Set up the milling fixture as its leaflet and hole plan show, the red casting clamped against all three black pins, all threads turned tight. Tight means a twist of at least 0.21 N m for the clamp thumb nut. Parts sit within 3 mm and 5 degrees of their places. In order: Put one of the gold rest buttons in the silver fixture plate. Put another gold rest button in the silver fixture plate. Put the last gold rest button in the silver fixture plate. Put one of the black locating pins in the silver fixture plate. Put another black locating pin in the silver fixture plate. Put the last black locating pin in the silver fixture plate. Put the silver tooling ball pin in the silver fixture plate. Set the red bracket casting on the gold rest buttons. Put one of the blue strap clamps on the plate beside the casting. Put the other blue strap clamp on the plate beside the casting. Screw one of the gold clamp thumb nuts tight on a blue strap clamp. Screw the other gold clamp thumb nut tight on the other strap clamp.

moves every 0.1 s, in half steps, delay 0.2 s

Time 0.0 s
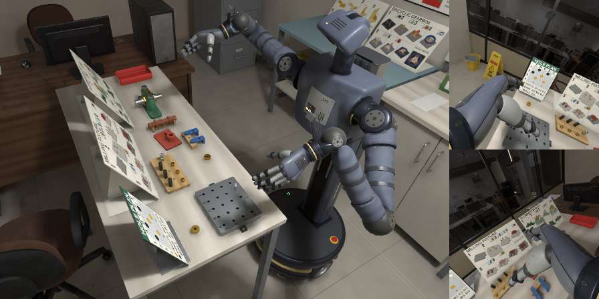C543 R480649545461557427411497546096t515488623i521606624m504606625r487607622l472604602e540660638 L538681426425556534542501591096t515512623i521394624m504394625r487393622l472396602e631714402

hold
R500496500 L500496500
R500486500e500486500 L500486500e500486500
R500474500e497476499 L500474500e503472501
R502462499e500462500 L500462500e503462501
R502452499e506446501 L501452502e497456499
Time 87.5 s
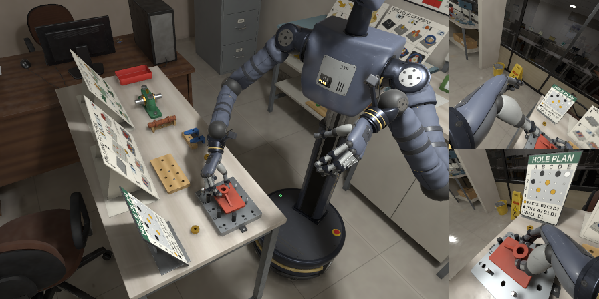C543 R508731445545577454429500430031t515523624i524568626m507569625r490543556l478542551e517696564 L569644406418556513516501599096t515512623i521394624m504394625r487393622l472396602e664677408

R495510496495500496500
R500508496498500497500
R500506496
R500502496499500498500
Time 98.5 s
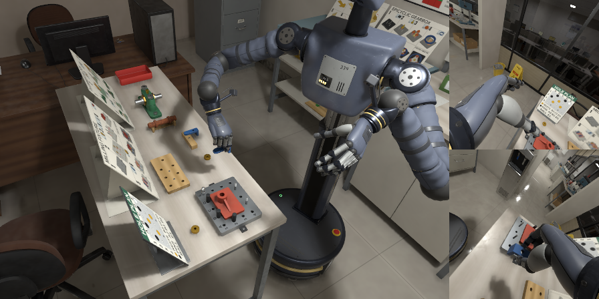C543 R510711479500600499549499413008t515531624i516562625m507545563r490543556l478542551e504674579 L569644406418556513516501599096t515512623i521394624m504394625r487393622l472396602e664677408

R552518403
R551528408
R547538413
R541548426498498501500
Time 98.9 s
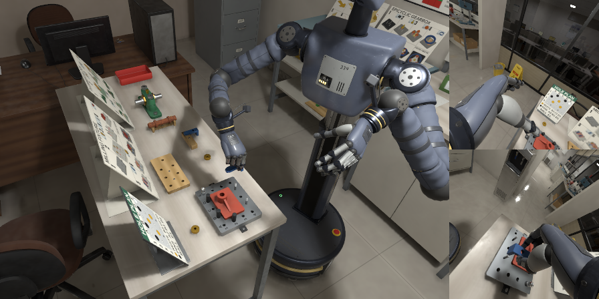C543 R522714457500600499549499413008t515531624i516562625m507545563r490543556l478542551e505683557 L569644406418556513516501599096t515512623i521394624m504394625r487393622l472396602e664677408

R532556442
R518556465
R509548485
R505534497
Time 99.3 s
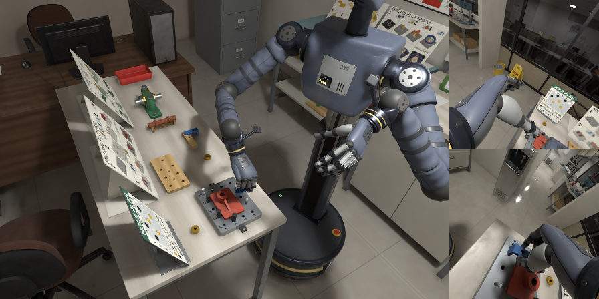C543 R530725442500600499550499413008t515531624i516562625m507545563r490543556l478542551e511688541 L569644406418556513516501599096t515512623i521394624m504394625r487393622l472396602e664677408

R500520500
R498508501
hold
hold
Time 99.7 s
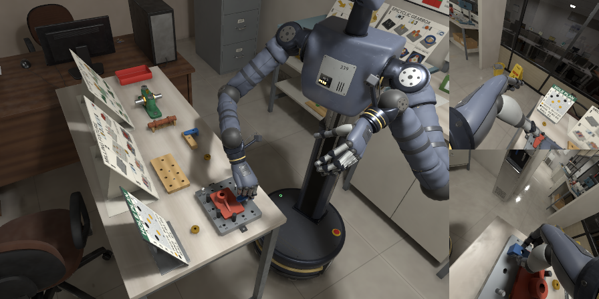C543 R531732441500600499550499413008t515531624i516562625m507545563r490543556l478542551e514691539 L569644406418556513516501599096t515512623i521394624m504394625r487393622l472396602e664677408

hold
hold
R501500502499500503500
R503504501497500507500
R504506500497500507500
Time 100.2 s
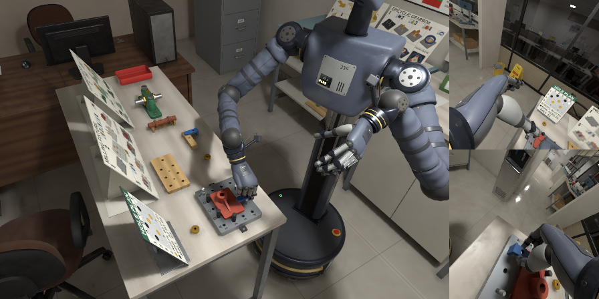C543 R531732441500600499550499413008t515531624i516562625m507545563r490543556l478542551e514691540 L569644406418556513516501599096t515512623i521394624m504394625r487393622l472396602e664677408

R503508501t503520494
R502510499
R500512500
R500510500
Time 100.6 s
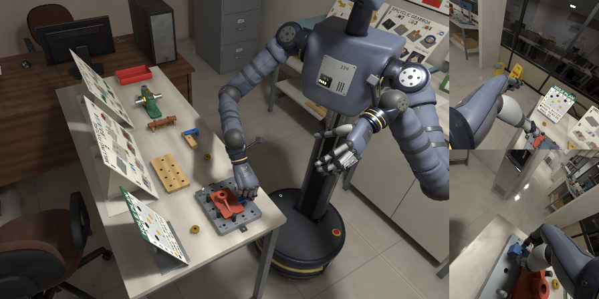C543 R531734441496600497550500413007t516531624i516562625m507545563r490543556l478542551e514692540 L569644406418556513516501599096t515512623i521394624m504394625r487393622l472396602e664677408

R500510500
R501510502
R501510502
hold
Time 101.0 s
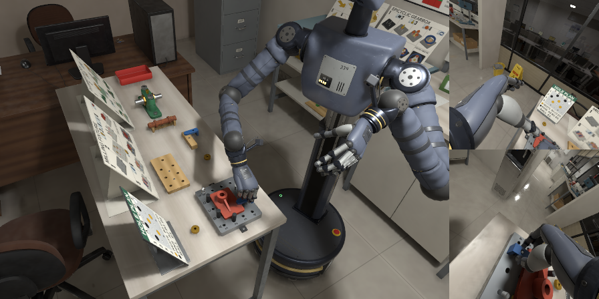C543 R531737441496600497550500413007t516531624i516562625m507545563r490543556l478542551e515693541 L569644406418556513516501599096t515512623i521394624m504394625r487393622l472396602e664677408

hold
Rt502518494
Rt501509498i501491498
R500496500t500499500i500501500
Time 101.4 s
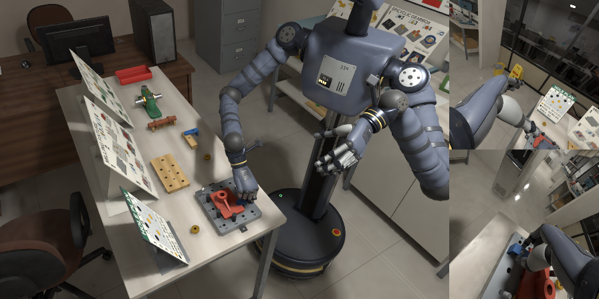C543 R531738441496600497550500413007t516531624i516562625m507545563r490543556l478542551e515693541 L569644406418556513516501599096t515512623i521394624m504394625r487393622l472396602e664677408

Rt500498500i500502500
R500494500t500497500i500503500
R500486500t500497500i500503500
R500480500t500493500i500507500m500499503r500498502l500499502
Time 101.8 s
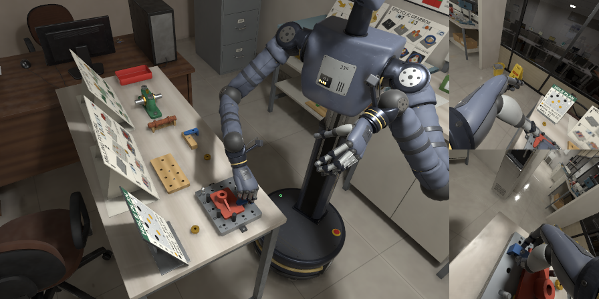C543 R531737441496600497550499413011t516529625i516565625m507545563r490543556l478542551e515693541 L569644406418556513516501599096t515512623i521394624m504394625r487393622l472396602e664677408

Rm500499506r500499504l501497503
R500496500t499495500r500498507l501498505
Rt499498500m500500506l500499503
Rm500500506r500500504l500500502
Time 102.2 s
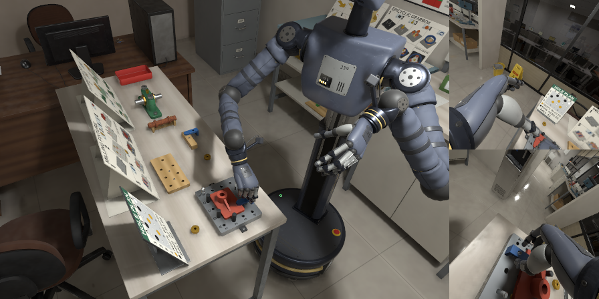C543 R531734441496600497550499413020t516522625i516571625m507544567r490542559l478540553e514692541 L569644406418556513516501599096t515512623i521394624m504394625r487393622l472396602e664677408

R499498503r500500502l500500502
R495488508r500500502
R490478518l501500502
R480472539m500500501r500500502l501500502
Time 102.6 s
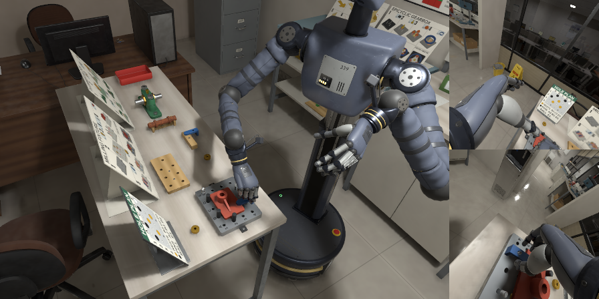C543 R531734441496600497550500413022t515521625i516572625m507544573r490541564l478539557e514692541 L569644406418556513516501599096t515512623i521394624m504394625r487393622l472396602e664677408

R469468560502500499500r500499501
R460468575r500499501e470470572
R454472584
R451476591
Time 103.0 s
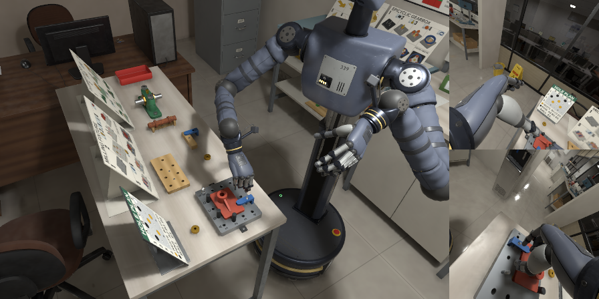C543 R526727451496600497550500413022t515521625i516572625m507544574r490541566l479539559e511689548 L569644406418556513517501599096t515512623i521394624m504394625r487393622l472396602e664677408

R452478592502500499500
R451480591
R449484592501500497500
R449486592502502496500
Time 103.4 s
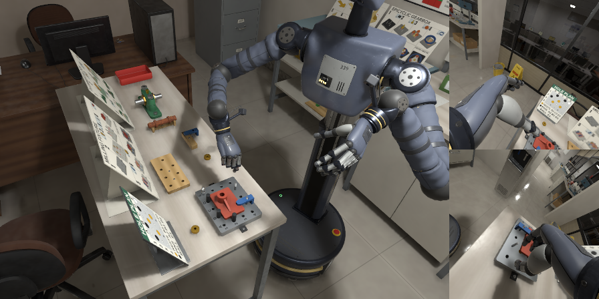C543 R515722471496600498550500413022t515521625i516572625m507544574r490540566l479539559e505682567 L569644406418556513517501599096t515512623i521394624m504394625r487393622l472396602e664677408

R449488592
R450492593
R450494593
R450496593502500499500
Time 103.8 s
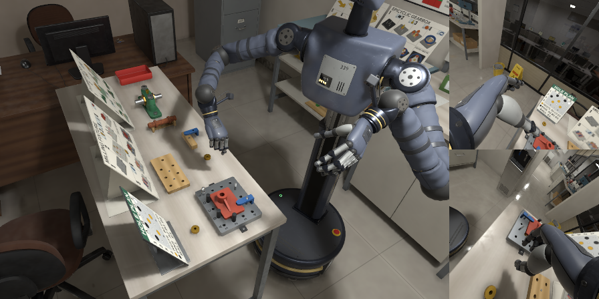C543 R503719491498600498549500413022t515521625i516572625m507544574r490540566l479539559e505670586 L569644406418556513517501599096t515512623i521394624m504394625r487393622l472396602e664677408

R449500592
R449504592502500499500
R449508594
R450512593502500499500
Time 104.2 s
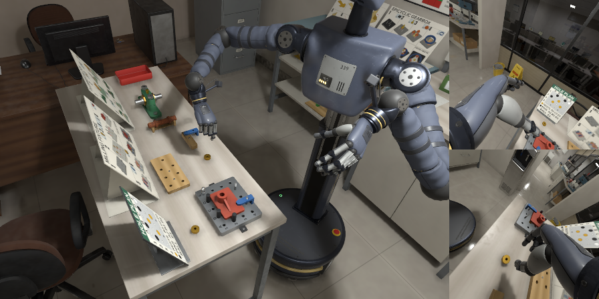C543 R492719511498600499549500413022t515521625i516572625m507544574r490540566l479539559e507655601 L569644406418556513517501599096t515512623i521394624m504394625r487393622l472396602e664677408

R451520591
R453530587502500499500
R456540580
R464548566502500499500
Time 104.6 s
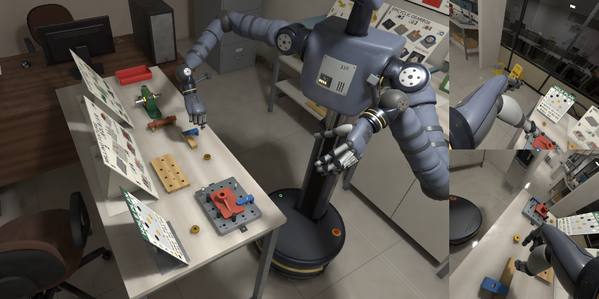C543 R481722531499600499549500413022t515521625i516572625m507544574r490540566l479539559e509640607 L569644406418556513516501599096t515512623i521394624m504394625r487393622l472396602e664677408

R475556549
R486554530
R494546513
R498532504
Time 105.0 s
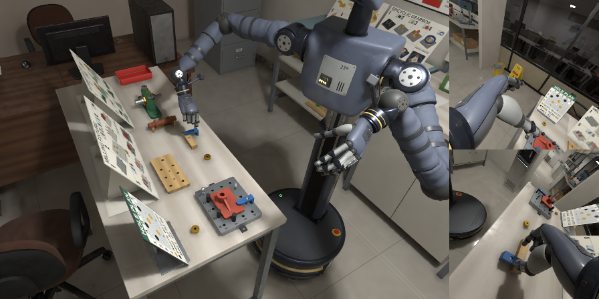C543 R474733544500600500549500413022t515521625i516572625m507544574r490540566l479539559e509642607 L569644406418556513516501599096t515512623i521394624m504394625r487393622l472396602e664677408

R500518500
hold
hold
R500500500
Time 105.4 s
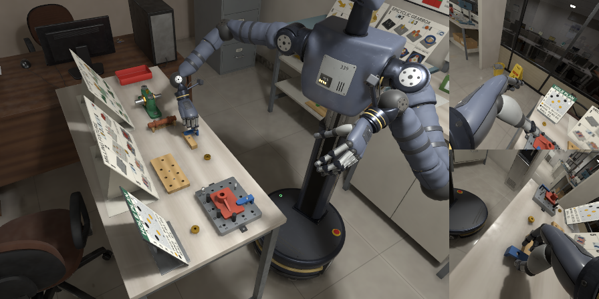C543 R473739545500600500549500413022t515521625i516572625m507544574r490540566l479539559e510649606 L569644406418556513516501599096t515512623i521394624m504394625r487393622l472396602e664677408

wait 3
R500510500
R501520502
R501524502499502498500
R498520501
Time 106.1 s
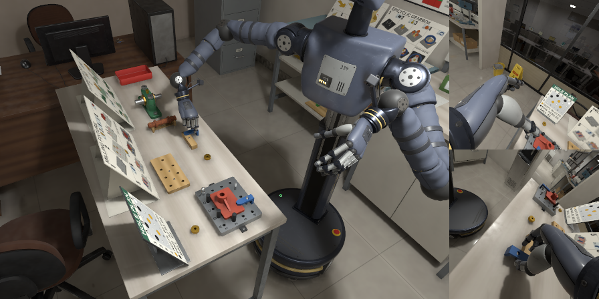C543 R473740545500600500549500413022t515521625i516572625m507544574r490540566l479539559e510650606 L569644406418556513516501599096t515512623i521394624m504394625r487393622l472396602e664677408

R500510500
hold
hold
R500500500
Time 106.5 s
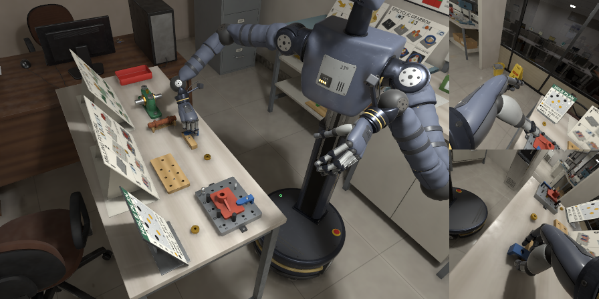C543 R473744546500600500548499412022t515521625i516572625m507544574r490540566l479539559e510654606 L569644406418556513516501599096t515512623i521394624m504394625r487393622l472396602e664677408

Rt500505500i499496500
Rt500506500i499495500
Rt500506500i500495500
Rt500505500i500494500
Rt500505500i500494500
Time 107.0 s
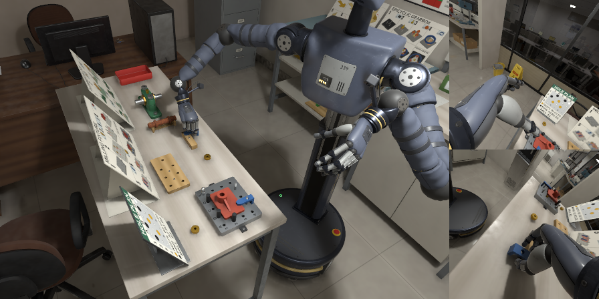C543 R473744546500600500548500412017t515525625i515569626m507544574r490540566l479539559e510654606 L569644406418556513516501599096t515512623i521394624m504394625r487393622l472396602e664677408

Rt500505500i500494500
Rt500501500i500498500
Rt500508498i501492498m500500499r500500499
Rt501515495i502485495m500500497r500500497l500500498
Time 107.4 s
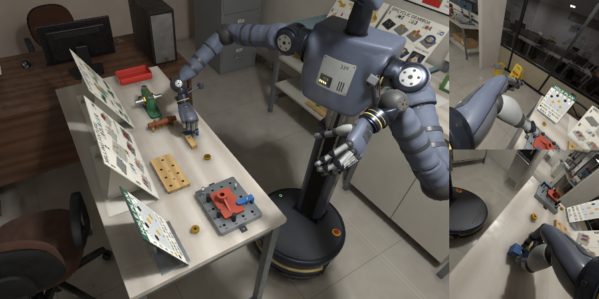C543 R473744546500600500548500412009t515529625i515564626m507544574r490540566l479539559e510654606 L569644406418556513516501599096t515512623i521394624m504394625r487393622l472396602e664677408

Rt502520493i504480492
Rm500500497r500500497l501500497
Rt502521493i504479492m500500497r500500497
Ri502480493m500500497l501501498
Rm500500497r500500497l500500498
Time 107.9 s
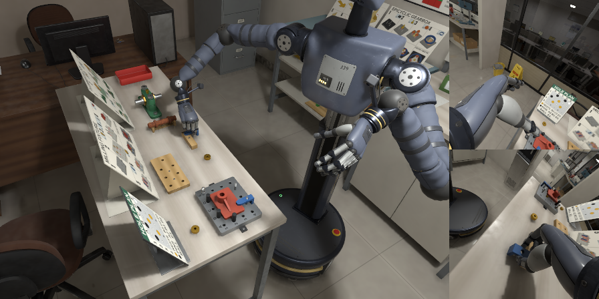C543 R473744546500600500548500412007t515531624i517562625m507544571r490540563l479539557e510654606 L569644406418556513516501599096t515512623i521394624m504394625r487393622l472396602e664677408

hold
R500496500t503521493m500500497r500501497l500500498
R500484500
R501468497
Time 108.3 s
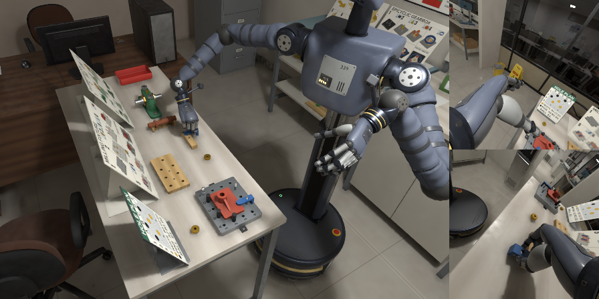C543 R473744546500600500548500412007t515531624i515562626m507544568r490540560l479539554e510654606 L569644406418556513516501599096t515512623i521394624m504394625r487393622l472396602e664677408

R505444490m500500497r500501498l500501498
R512424478
R524416459
R533420441m500501499r499501499l500501499
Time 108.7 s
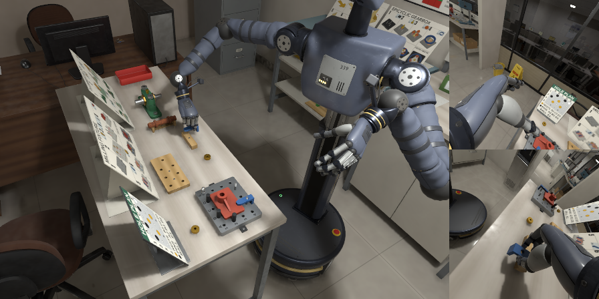C543 R474735544500600500548500412007t515531624i515562626m507544564r490541557l478540552e510648607 L568644406418556513516501599096t515512623i521394624m504394625r487393622l472396602e664677408

R538432426
R543444418
R547456413
R548464408500498500500e493568481
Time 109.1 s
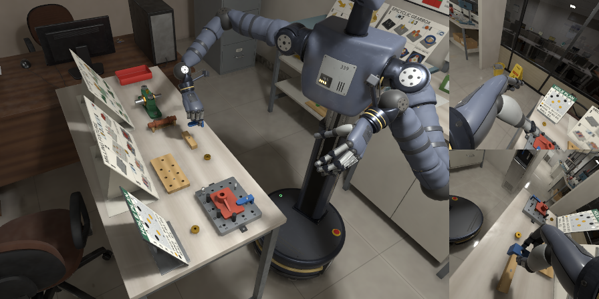C543 R482719530500600500548500412008t515531624i515562626m507545563r490542556l478541551e509637607 L569644406418556513516501599096t515512623i521394624m504394625r487393622l472396602e664677408

R550472404e488580467
R550478404499500498500
R550486404
R552492403
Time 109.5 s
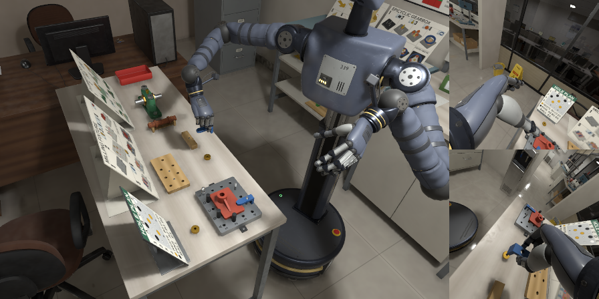C543 R492712510500600500549500413008t515531624i515562626m507545563r490542556l478542551e507650603 L569644406418556513516501599096t515512623i521394624m504394625r487393622l472396602e664677408

R552500403
R552506403
R553512405
R551520406
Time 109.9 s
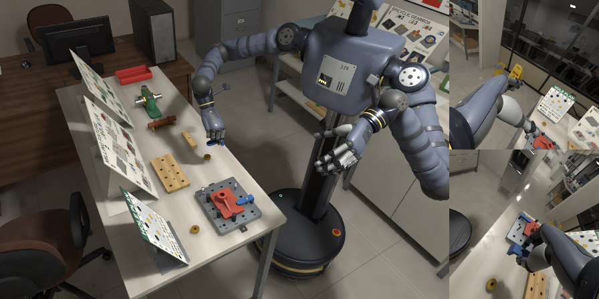C543 R504712489501600500549500413008t515531624i515562626m507545563r490542556l478542551e504667588 L569644406418556513516501599096t515512623i521394624m504394625r487393622l472396602e664677408

R549530409
R546538416
R539548430
R529554446497498499500
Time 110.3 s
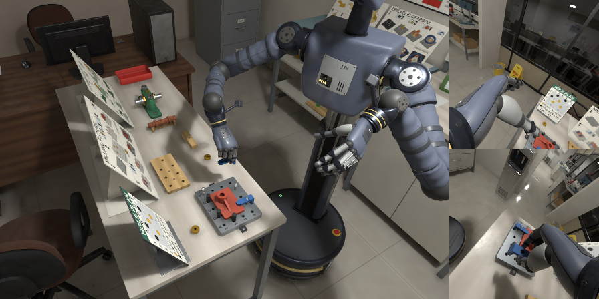C543 R515717469501600500549500413008t516531624i515562626m507545563r490542556l478542551e504679568 L569644406418556513516501599096t515512623i521394624m504394625r487393622l472396602e664677408

R517554468
R509548487498500501500
R504532495
R502516499
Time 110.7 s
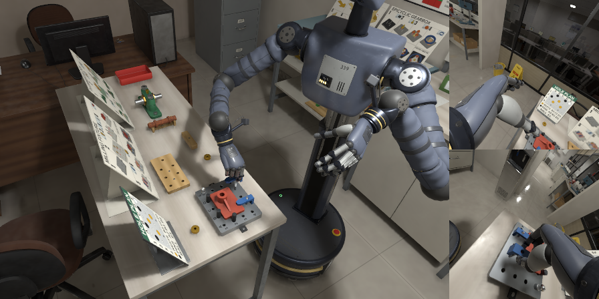C543 R520729458501600500549499413008t516531624i515562626m507545563r490542556l478542551e508687557 L569644406418556513516501599096t515512623i521394624m504394625r487393622l472396602e664677408

R501506502
hold
hold
hold
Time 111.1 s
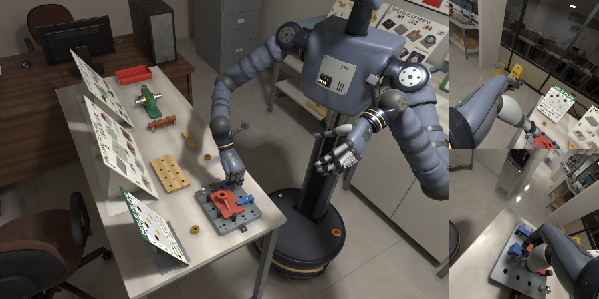C543 R521732458501600499549499413008t516531624i515562626m507545563r490542556l478542551e510689557 L569644406418556513516501599096t515512623i521394624m504394625r487393622l472396602e664677408

hold
R500500500499500503500
R503504501497498507500
R503508501497496507500
R501510502
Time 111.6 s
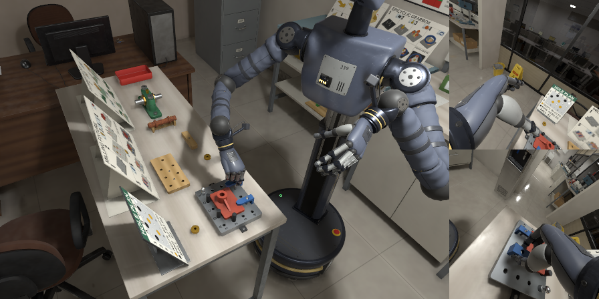C543 R521732458499600499549499413008t516531624i515562626m507545563r490542556l478542551e510689557 L569644406418556513516501599096t515512623i521394624m504394625r487393622l472396602e664677408

R500510500
R500510500
R500510500
R500510500
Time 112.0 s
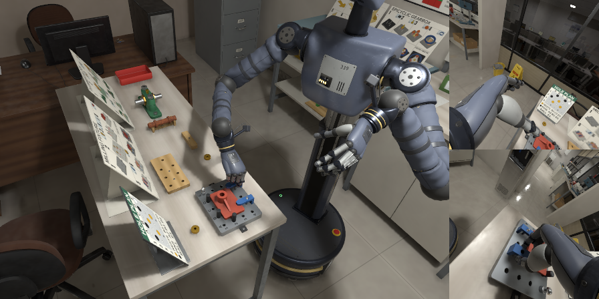C543 R521735458497600498551500414008t516531624i515562626m507545563r490542556l478542551e510689557 L569644406418556513516501599096t515512623i521394624m504394625r487393622l472396602e664677408

R500510500
R500508500
R501504502
hold
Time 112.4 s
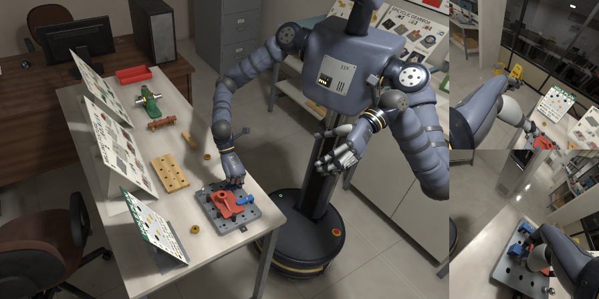C543 R521737458497600498551500414008t516531624i515562626m507545563r490542556l478542551e511690557 L569644406418556513516501599096t515512623i521394624m504394625r487393622l472396602e664677408

hold
Rt502520494r500501500
Rt501510497i502490497
R500498500t500499500i500501500r500499500
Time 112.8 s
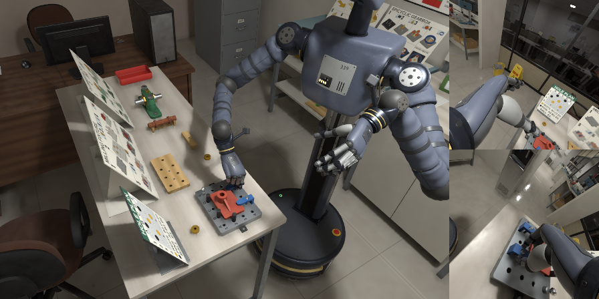C543 R521738458497600498551499414008t516531624i515562626m507545563r490542556l478542551e511690558 L569644406418556513516501599096t515512623i521394624m504394625r487393622l472396602e664677408

R500496500t500498500i500502500r500499500
R500492500t500497500i499503500
R500480500t500497500i500503500
R500468500t500492500i500508500m500499503r500499502l500499502
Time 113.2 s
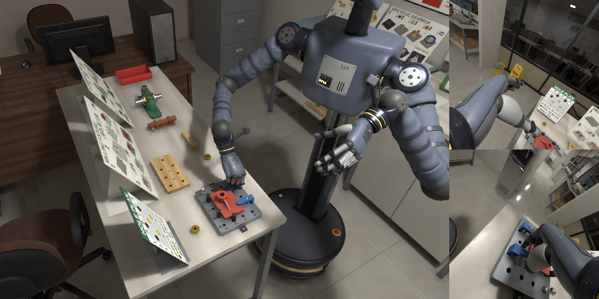C543 R521737458497600498551500414011t515528625i515564626m507545563r490542556l478541551e511690557 L569644406418556513516501599096t515512623i521394624m504394625r487393622l472396602e664677408

R500464500t500494500m500499504r500499503l500499503
R500468500m499500506r500499507l501498506
R500480500m499500506l501500504
Rm500500506r500500504l501500502
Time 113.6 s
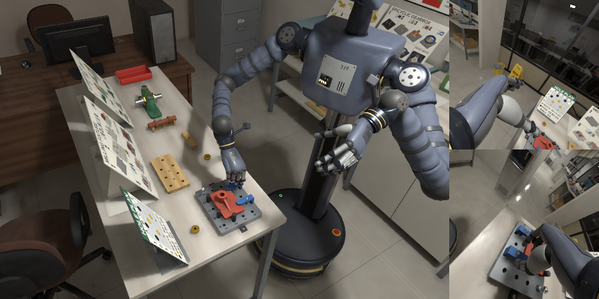C543 R521731458497600498551499414021t515522625i515572626m507544566r490541559l478540553e510688557 L569644406418556513516501599096t515512623i521394624m504394625r487393622l472396602e664677408

Rm500499504r500500502l500500502
Rm500499503r500500502
Rm500500502r500500502
Rr500500502l500500502
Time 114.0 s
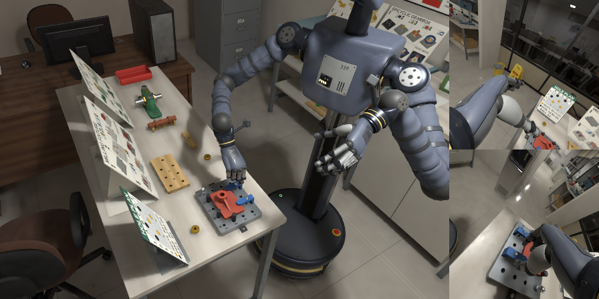C543 R521729458497600498551499414022t515521625i515573626m506543572r490540564l478540557e509688557 L569644406418556513516501599096t515512623i521394624m504394625r487393622l472396602e664677408

hold
R500502500l501500501
hold
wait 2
Rt500499500i500501500m500500501
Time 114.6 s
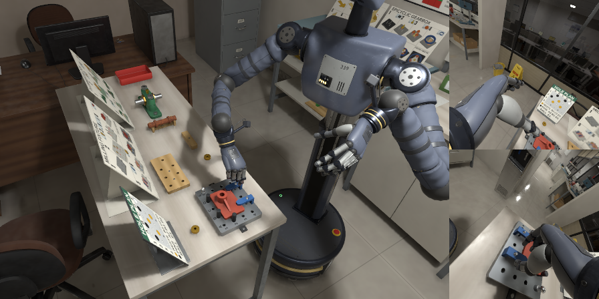C543 R521730458497600498551500414022t515521625i515573626m506544574r490540566l479540559e509688557 L569644406418556513516501599096t515512623i521394624m504394625r487393622l472396602e664677408

Rt500492501i501510501m499501510
Rt500480501i504521501m498512532
Rt500472499i504527499m497541547
Rt500475497i506519498m500554539
Ri505512497m502548517
Rm503527502
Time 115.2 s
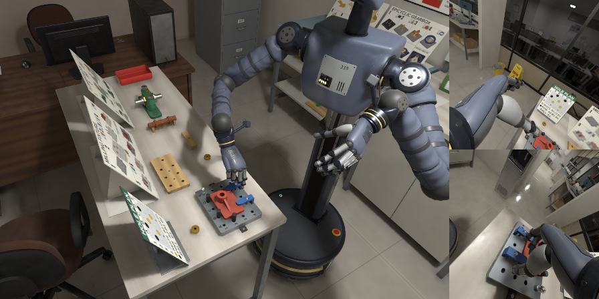C543 R521730458497600498551500414056t515503626i518594627m504556608r490540566l479540559e509688557 L569644406418556513516501599096t515512623i521394624m504394625r487393622l472396602e664677408

Rm501512499
Rt500499500
hold
hold
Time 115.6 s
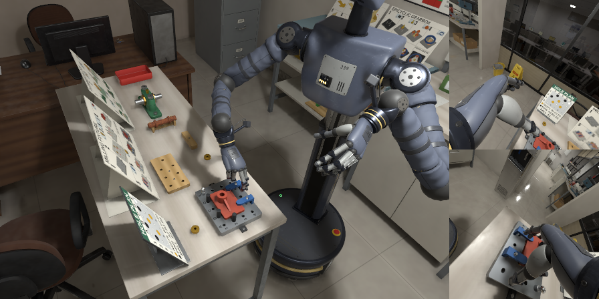C543 R521730458497600498551500414096t515488623i523605624m506605625r490540566l479540559e509688557 L569644406418556513516501599096t515512623i521394624m504394625r487393622l472396602e664677408

R492496491500506500500t500512501i500490501m500494500
R482492479500514500500t500517501i500483501m500488500
R468488461500526500500t500515501m500488500
R457486447502534499500t500513500i501487500m500488500
